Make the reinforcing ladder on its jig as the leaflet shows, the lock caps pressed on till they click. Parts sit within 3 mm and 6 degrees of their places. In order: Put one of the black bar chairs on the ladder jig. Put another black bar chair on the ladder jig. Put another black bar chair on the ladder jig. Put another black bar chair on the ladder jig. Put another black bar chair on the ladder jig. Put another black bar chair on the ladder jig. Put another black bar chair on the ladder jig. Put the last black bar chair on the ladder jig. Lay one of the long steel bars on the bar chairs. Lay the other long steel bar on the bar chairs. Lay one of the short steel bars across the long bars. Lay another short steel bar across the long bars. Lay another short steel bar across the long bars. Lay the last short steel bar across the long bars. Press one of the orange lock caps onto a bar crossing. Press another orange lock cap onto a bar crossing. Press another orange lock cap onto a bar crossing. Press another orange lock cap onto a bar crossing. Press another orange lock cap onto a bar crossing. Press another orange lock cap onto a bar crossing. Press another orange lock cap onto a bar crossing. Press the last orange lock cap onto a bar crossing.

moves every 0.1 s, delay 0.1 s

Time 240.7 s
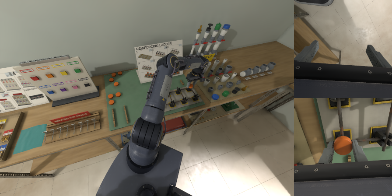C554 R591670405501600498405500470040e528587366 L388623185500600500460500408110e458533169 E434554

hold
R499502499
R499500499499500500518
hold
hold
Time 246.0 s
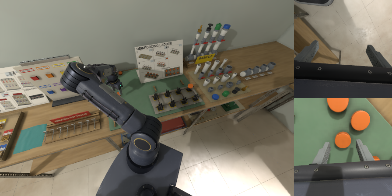C554 R442677390500600499412500548058e438574326 L389622185500600500460500408110e459533169 E434554

R501514500501500500500
R501510500
R501505499
hold
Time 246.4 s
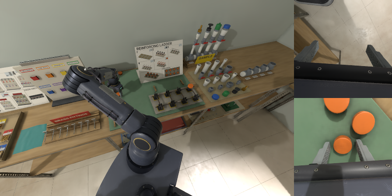C554 R442682390500600500412500548058e437576327 L389622185500600500460500408110e459533169 E434554

hold
R500499499500500500460
R500499500500500500460
R501499500500500500460
hold
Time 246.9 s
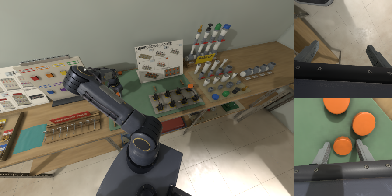C554 R441683390500600500412500548058e437576327 L389622185500600500460500408110e459533169 E434554

R501499499500500500460
R500499499500500500460
R501497500
R502483500
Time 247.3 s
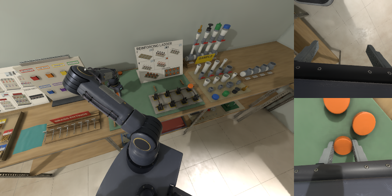C554 R442682390500600500412500548040e437576327 L389622185500600500460500408110e459533169 E434554

R505467500
R515457498
R529460497e515472493
R543472496e518476499
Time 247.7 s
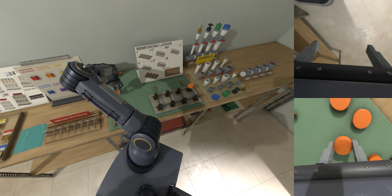C554 R446669389500600500412500548040e442566324 L389622185500600500460500408110e459532169 E434554

R552486496e520481507
R557495496e522485513
R559498496e523487515
R559500496e524490517
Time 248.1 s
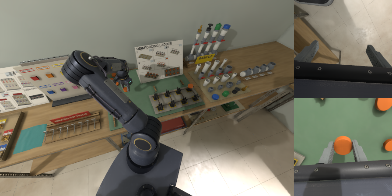C554 R467664388500600500412500548040e451559328 L388623185500600500460500408110e459533169 E434554

R558500495e525492517
R559499495e527493518
R557499495e527494518
R559499496e529496520
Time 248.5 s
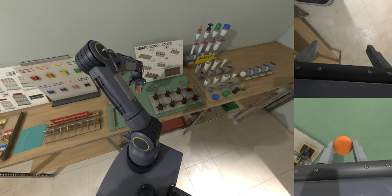C554 R490664387500600500412500548040e462555335 L388622185500600500460500408110e458532169 E434554

R559499496e531498520
R558499495e531500519
R557499495e531501519
R557500495e531504519
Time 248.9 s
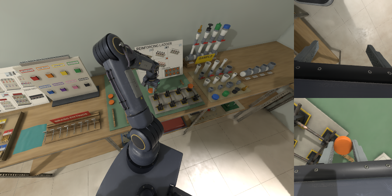C554 R514664386500600500412500548040e475554344 L388623185500600500460500408110e458532169 E434554

R559500496
R559499496500500500500
R557498495
R557499495
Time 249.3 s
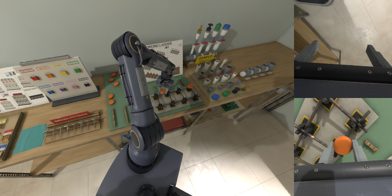C554 R538664384500600500412500548040e489557351 L388623185500600500460500408110e458533169 E434554

R557499496e532516518
R558499495e533519518
R558500495e535520515
R557500495e538521513
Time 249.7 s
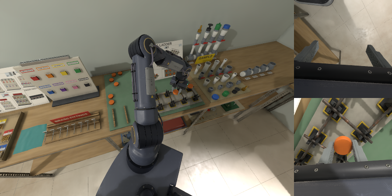C554 R562664383500600500412500548040e503565359 L388623185500600500460500408110e458533169 E434554

R557501496
R557502495
R555505495
R547505496
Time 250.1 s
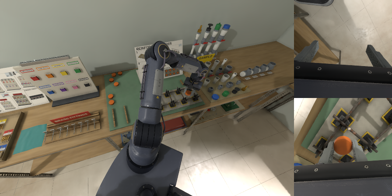C554 R585665382500600500412500548040e520574362 L388623185500600500460500408110e458533169 E434554

R536506497
R520503498
hold
hold
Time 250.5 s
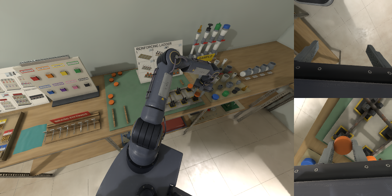C554 R598667381500600500412500548040e527579362 L388623185500600500460500408110e458533169 E434554

hold
R500499499
hold
R500501499
R500504499
